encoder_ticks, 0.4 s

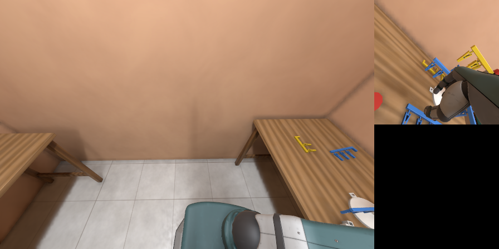R joints 100 34 94 9 -10, -43 -651 128, -12 -10 -99, -3 -99 11, 20, tips 15 22 124, 15 70 125, 6 44 74. Torso joints 487. Base. Head 8 46. Camera 20 183 719, 68 9 -72, 13 -99 0
3183,2435,3115,2145,1934,20,15,22,124,15,70,125,6,44,74,487,0,0,2048,2135,2576

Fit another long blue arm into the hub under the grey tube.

3246,2551,2984,2170,1744,11,16,29,123,16,62,124,6,44,73,487,0,0,2048,2135,2576
